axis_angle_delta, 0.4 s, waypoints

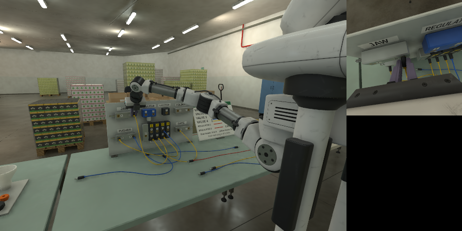R 944 274 273, 59 -1 -81, -1 -100 0, 13. Base. Camera -26 490 475, 87 -44 -21, -44 -90 1

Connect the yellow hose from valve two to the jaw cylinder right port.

position: -0.1 0.0 0.0; rotation: 0.07 1.00 -0.07 0.1; gripper: 2.8
base: 0.0 0.0 0.0
